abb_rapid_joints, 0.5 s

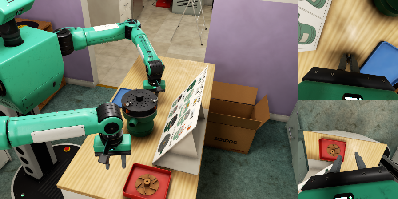R joints 112 33 -109 79 -71 86 -78, 687 -216 179, 1 0 -100, -86 -50 -1, 42. L joints 87 58 -95 104 87 -83 -15, 569 330 14, 0 0 -100, -88 -48 0, 14. Torso joints 603. Base. Camera 1014 -631 873, -34 70 -63, 90 45 1
T_ROB_R: MoveAbsJ [111.6,33.0,-109.2,79.0,-71.5,86.1,-77.8], vmax, fine, tool0;
T_ROB_R: g_MoveTo 42.4;
T_ROB_L: MoveAbsJ [87.4,58.3,-95.4,104.2,86.7,-83.1,-15.3], vmax, fine, tool0;
T_ROB_L: g_MoveTo 13.7;
Set_torso [602.9];
Set_base [0.0,0.0,0.0];

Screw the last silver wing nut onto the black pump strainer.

T_ROB_R: MoveAbsJ [111.5,33.1,-109.0,79.0,-71.6,86.2,-77.8], vmax, fine, tool0;
T_ROB_L: MoveAbsJ [91.9,58.1,-94.0,105.4,89.8,-87.9,-7.8], vmax, fine, tool0;
T_ROB_L: g_MoveTo 0.0;
